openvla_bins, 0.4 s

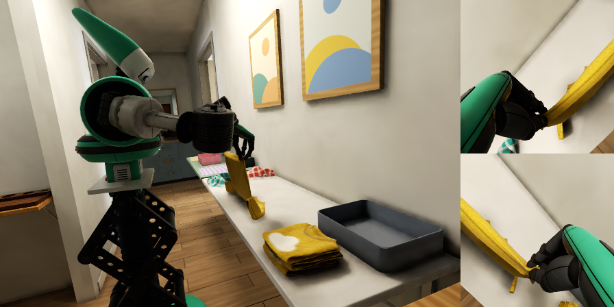R 48 12 911, 2 100 10, 85 -6 51, 0, tips 13 40 124, 22 50 126, 3 52 125, -12 47 122, -28 49 109. L -19 -16 1121, 0 99 16, -100 1 -4, 0, tips 15 -37 125, 22 -50 126, 2 -47 124, -12 -47 122, -28 -49 109. Base. Camera 408, -9 -98 -16

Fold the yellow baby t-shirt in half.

119 94 121 125 127 136 0 128 128 128 128 128 128 128 128 128 128 128 128 128 128 128 120 95 120 128 126 136 0 128 128 128 128 128 128 128 128 128 128 128 128 128 128 128 128 128 128
